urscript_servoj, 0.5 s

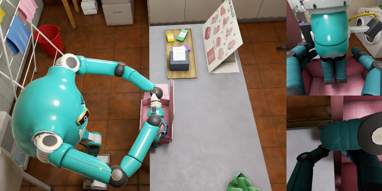R joints 92 45 -64 90 81 -92 -26, 529 -93 29, -1 1 -100, 1 100 1, 7, tips 0 -9 144, 12 16 146, -12 15 146. L joints 67 34 -40 82 122 -50 13, 527 -88 104, -6 -98 -17, -99 8 -12, 73, tips 0 46 145, 12 -43 147, -12 -44 146. Torso joints 423. Base. Camera 570 -673 1386, -7 54 -84, 100 2 -7
servoj([1.6137, 0.7790, -1.1185, 1.5633, 1.4206, -1.6060, -0.4527]) # right
rq_move(240) # right
set_thumb([0.000, -0.009, 0.144]) # right
set_index([0.012, 0.016, 0.146]) # right
set_middle([-0.012, 0.015, 0.146]) # right
servoj([1.1658, 0.5885, -0.6934, 1.4330, 2.1314, -0.8783, 0.2214]) # left
rq_move(107) # left
set_thumb([0.000, 0.046, 0.145]) # left
set_index([0.012, -0.043, 0.147]) # left
set_middle([-0.012, -0.044, 0.146]) # left
set_torso([0.423])
set_base([0.000, 0.000, 0.0000])

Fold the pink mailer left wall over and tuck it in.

servoj([1.6134, 0.7785, -1.1185, 1.5641, 1.4207, -1.6059, -0.4520]) # right
rq_move(246) # right
set_thumb([0.000, -0.007, 0.144]) # right
set_index([0.012, 0.014, 0.146]) # right
set_middle([-0.012, 0.014, 0.146]) # right
servoj([1.1183, 0.6767, -0.6213, 1.4705, 2.1751, -0.9572, 0.2054]) # left
rq_move(108) # left
set_thumb([0.000, 0.045, 0.145]) # left
set_middle([-0.012, -0.044, 0.147]) # left
